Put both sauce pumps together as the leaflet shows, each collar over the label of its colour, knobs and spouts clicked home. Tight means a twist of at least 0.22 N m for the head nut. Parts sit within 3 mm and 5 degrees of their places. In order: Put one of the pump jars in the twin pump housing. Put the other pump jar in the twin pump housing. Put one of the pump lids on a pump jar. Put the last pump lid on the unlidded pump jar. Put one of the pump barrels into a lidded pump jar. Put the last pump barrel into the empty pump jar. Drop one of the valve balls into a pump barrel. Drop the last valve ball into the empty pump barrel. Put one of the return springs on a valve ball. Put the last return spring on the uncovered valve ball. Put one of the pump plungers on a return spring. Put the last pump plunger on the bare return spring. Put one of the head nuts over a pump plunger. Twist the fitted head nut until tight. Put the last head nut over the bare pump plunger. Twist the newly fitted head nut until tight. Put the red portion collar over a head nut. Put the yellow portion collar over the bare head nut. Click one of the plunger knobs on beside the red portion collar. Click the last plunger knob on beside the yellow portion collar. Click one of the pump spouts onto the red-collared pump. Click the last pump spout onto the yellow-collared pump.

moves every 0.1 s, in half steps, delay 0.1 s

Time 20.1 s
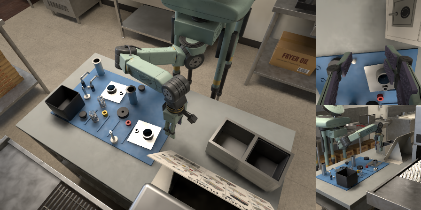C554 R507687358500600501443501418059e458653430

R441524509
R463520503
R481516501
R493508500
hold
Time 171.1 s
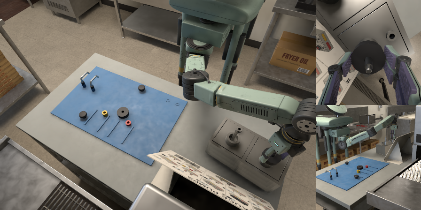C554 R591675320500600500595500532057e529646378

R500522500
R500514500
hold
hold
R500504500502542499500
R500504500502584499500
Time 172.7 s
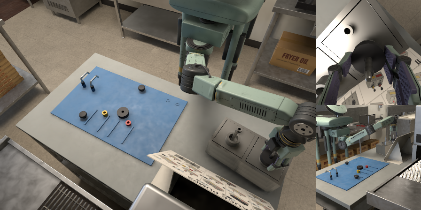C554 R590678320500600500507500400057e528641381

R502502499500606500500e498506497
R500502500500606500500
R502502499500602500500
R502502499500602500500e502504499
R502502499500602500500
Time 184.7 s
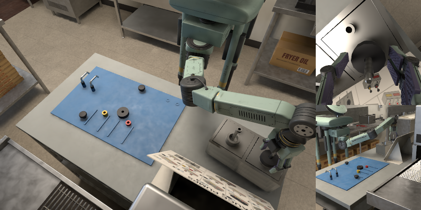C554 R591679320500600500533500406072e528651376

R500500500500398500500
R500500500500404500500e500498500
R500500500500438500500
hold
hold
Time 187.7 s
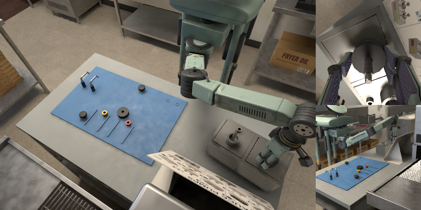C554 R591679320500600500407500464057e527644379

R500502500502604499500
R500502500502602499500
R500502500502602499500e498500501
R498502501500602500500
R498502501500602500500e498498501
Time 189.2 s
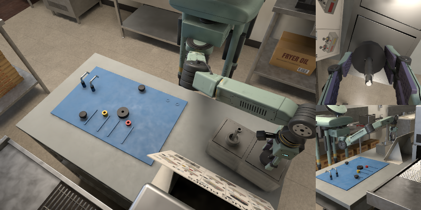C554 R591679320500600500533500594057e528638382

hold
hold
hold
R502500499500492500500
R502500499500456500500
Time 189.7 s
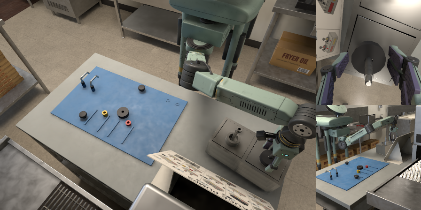C554 R590679320500600500533500594072e528638382

R500500500500416500500
R498502501500394500500
R500502500500392500500
R500500500500392500500
R500500500500392500500
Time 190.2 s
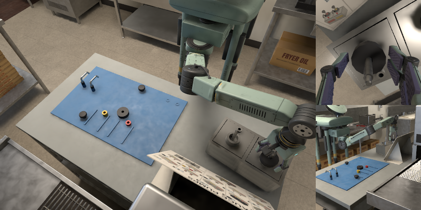C554 R591680320500600500455500589072e527641381

R500500500500392500500
R500500500500392500500
R500500500500392500500
R501500502500390500500
R500500500500392500500
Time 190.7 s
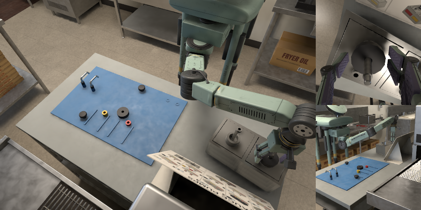C554 R591680320500600500400500510072e527645378

R500500500500394500500
R502502499500394500500
R503500501500392500500
R500500500500392500500
R500500500500394500500
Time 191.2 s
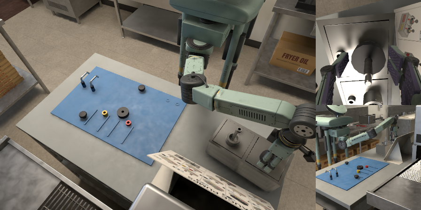C554 R591679320500600500437500422072e527649377

R500502500500392500500
R500500500500392500500
R498500501500392500500
R500500500500392500500e500502500
R500500500500392500500
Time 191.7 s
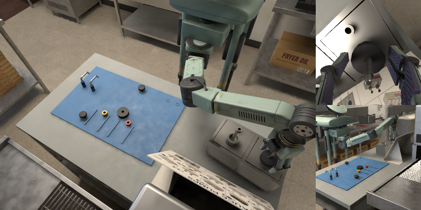C554 R591680320500600500531500405072e527652375

R500498500500394500500
R500500500500394500500
R500500500500392500500
R500500500500390500500e499488506
R500500500500394500500
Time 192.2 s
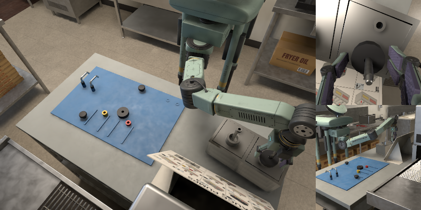C554 R591680320500600500597500475072e528653375

R498500501500394500500
R499502498500400500500
R499500498500436500500
hold
hold
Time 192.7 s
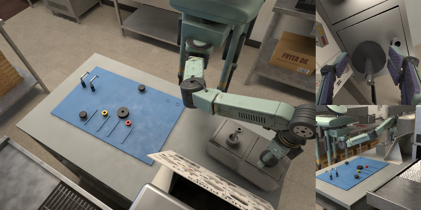C554 R590679320500600501587500550072e528653375

R502502499500500500475
hold
R500500500
hold
hold
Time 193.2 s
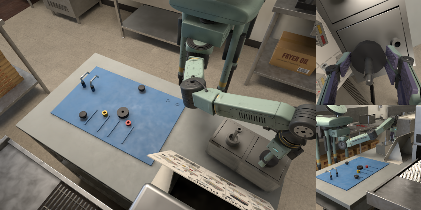C554 R591680320500600501587500550058e528653375

hold
hold
hold
hold
R500502500
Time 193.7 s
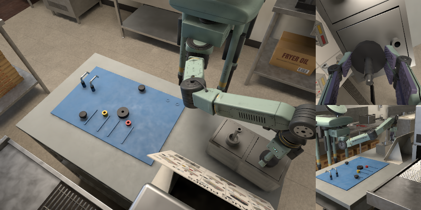C554 R591680320500600501587500550057e528653375

R500502500500508500500
R500502500500542500500
R500502500500580500500
R500502500500600500500
R500502500500604500500
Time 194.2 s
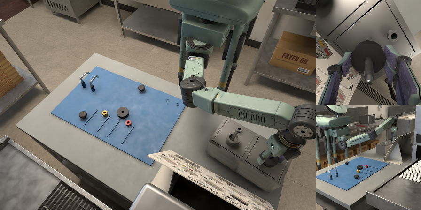C554 R591680320500600500599500512057e528652375

R500502500500600500500
R501502502500602500500
R501502502500602500500
R501502502501602502500
R503502501501602502500
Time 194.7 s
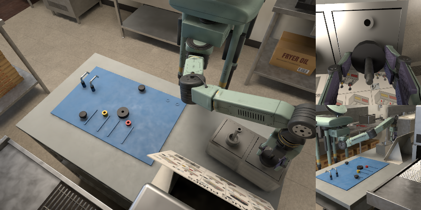C554 R590680320501600500568500427057e527649377

R502502499501602502500
R502502499501604502500
R502502499501602502500
R502502499500602500500
R502502499502602499500
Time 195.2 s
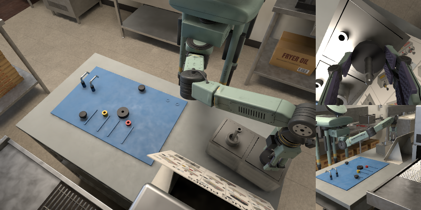C554 R590680320500600499480499402057e527646378

R502502499502602499500
R502502499502604499500e505478511
R502502499502602499500
R501500497502602499500e502502499
R501500497502604499500
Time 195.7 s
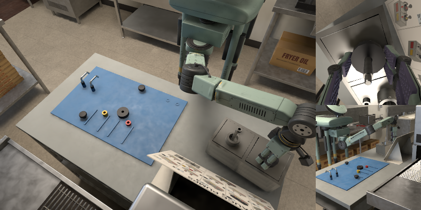C554 R591680320500600500409500459057e527640381

R501500497502602499500e500500500
R502500499500604500500e498508497
R501500497500604500500
R499500498500604500500
R500500500500596500500e497504499
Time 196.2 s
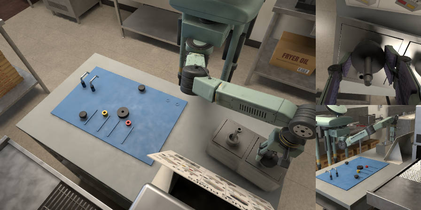C554 R591680320500600501414499551057e528641380

R500500500500560500500
hold
hold
hold
R500500500500506500500
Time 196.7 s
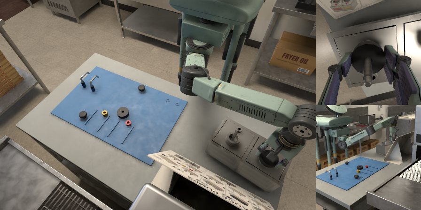C554 R591680320500600501437500578056e527642380

R500500500500508500500
R502500499500508500500
hold
hold
R501500497500502500516
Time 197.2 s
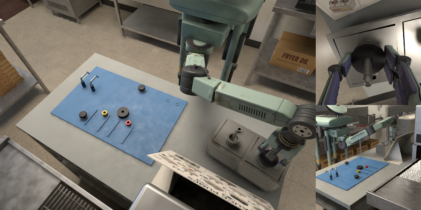C554 R591680320500600501439499579056e527642380

hold
hold
hold
hold
hold
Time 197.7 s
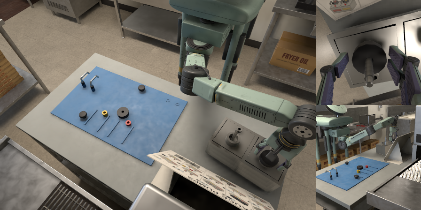C554 R591680320500600501440499580073e528642380

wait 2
R500480500
R497462502
R481464503498496501500
R457480505500492500500
R426492509500486500500
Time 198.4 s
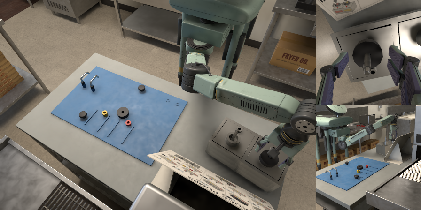C554 R589674320500600500439500579073e528639382

R403498517500482500504
R392502522500480500500
R390506526502480499500
R392510530502480499500e410516542
R394510533501480502500
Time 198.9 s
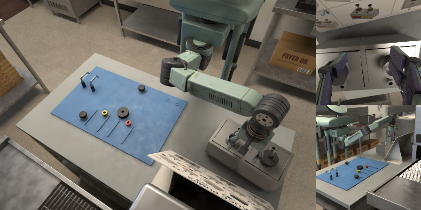C554 R564674325500600500427500569077e507639390

R394512536501480502500
R395512537503480501500
R392514540502480499500
R395514542500478500500
R398514545501478502500
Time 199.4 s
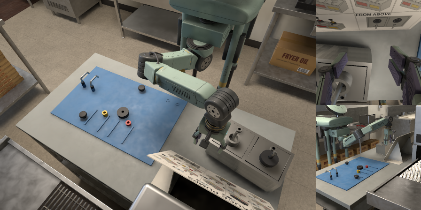C554 R536677335501600500416501554077e485643405

R399514547501480502500
R399516551503480501500e443532565
R401518553503480501500e448534566
R405518552500480500500e458516577
R406518554501480502500e466502586
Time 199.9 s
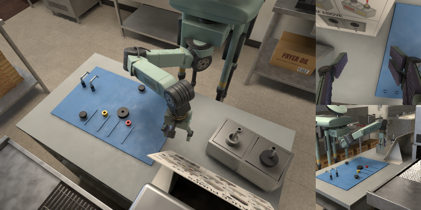C554 R509681348500600500407500536077e469651423

R407516558501480502500e471506585
R409518559500480500500e478500589
R409520562500480500500e483504589
R409520566503480501500e484514583
R412522567503480501500e492504585
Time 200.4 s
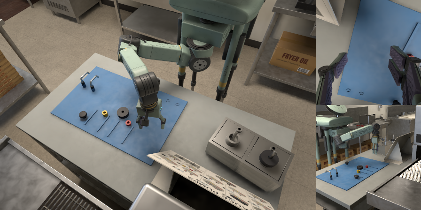C554 R484686364500600499402500518077e461652447

R413526568501480502500e495508585
R414526573500480500500e497516584
R418528572500480500500e506506583
R424532570501480502500e508506576
R432534568501482502500e505522569
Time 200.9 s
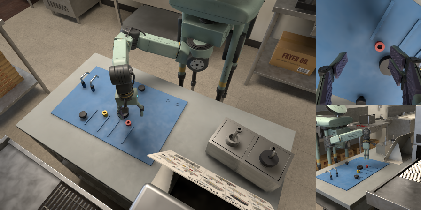C554 R461693382501600500400501499077e460655470

R446536556500484500500e505520554
R463536542500488500500e512498543
R479530526501492502500e510492529
R488522515501494502500e505500514
R495512503
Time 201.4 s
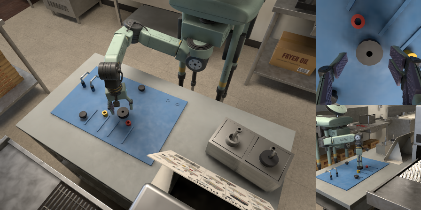C554 R448702396500600500401500486077e462658483

hold
hold
hold
R500514500
R502528499
R502534499
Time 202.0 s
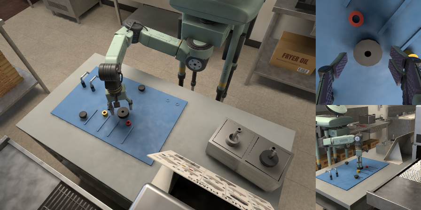C554 R448705396500600500401500485077e462659484

R500528500
R501518502
hold
R500500500
R499500498500500500471
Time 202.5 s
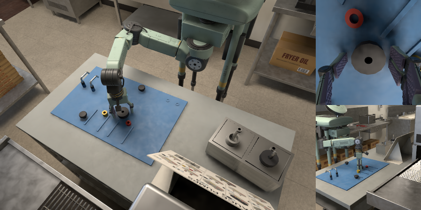C554 R448710396500600500401500485077e462662485

hold
R500500500
hold
hold
hold
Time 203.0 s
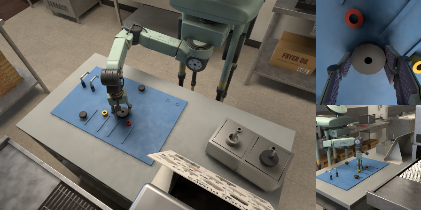C554 R448710396500600500401500485058e462662485

hold
hold
hold
hold
R500482500
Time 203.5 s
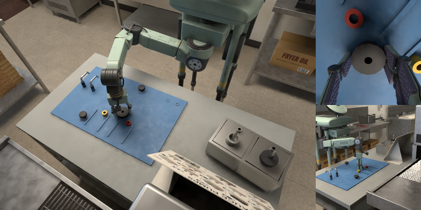C554 R448710396500600500401500485057e462662485

R500466500
R500460500
R500468500
R500480500
hold
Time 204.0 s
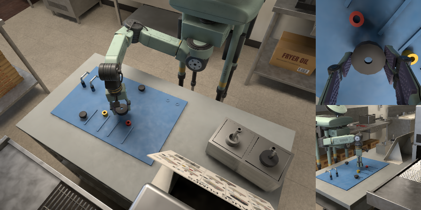C554 R448703396500600500401500485057e462658484

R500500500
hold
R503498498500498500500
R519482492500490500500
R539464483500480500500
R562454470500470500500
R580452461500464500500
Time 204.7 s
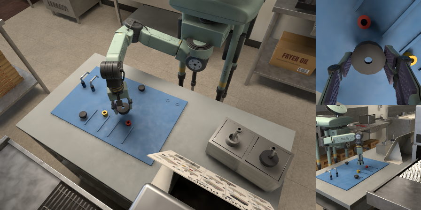C554 R452699394500600500403500477057e463656482

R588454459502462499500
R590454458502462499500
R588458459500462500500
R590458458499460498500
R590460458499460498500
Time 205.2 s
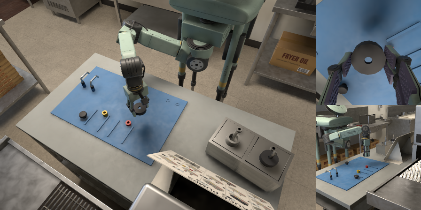C554 R474686384499600500416499446057e462649470

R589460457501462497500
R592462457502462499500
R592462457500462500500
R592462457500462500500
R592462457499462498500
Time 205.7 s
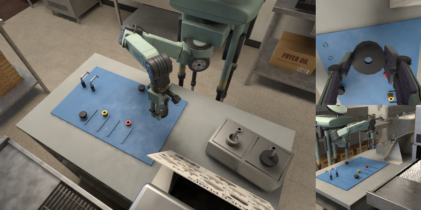C554 R499676372499600501441500420057e465643451

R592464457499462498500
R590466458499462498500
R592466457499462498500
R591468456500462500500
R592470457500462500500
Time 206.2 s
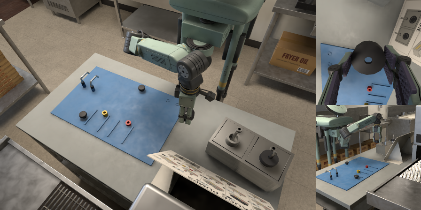C554 R523666361500600500473500404057e474637429

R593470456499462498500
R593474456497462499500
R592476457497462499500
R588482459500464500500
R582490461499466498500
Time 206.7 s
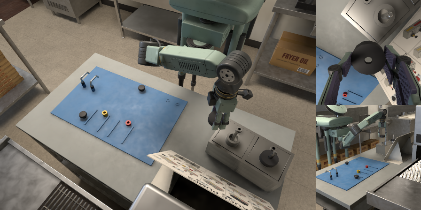C554 R548658349500600501508501400057e490633408

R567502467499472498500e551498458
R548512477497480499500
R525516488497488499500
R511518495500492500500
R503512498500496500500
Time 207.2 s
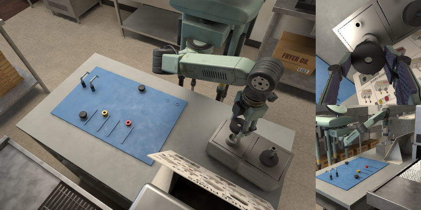C554 R564659342500600500531500405057e502633397

hold
hold
hold
R497518499
R498534501
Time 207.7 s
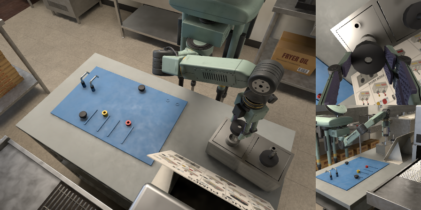C554 R564660341500600500532500405057e502634397

R498536501
R500524500
hold
R500502500
R500500500
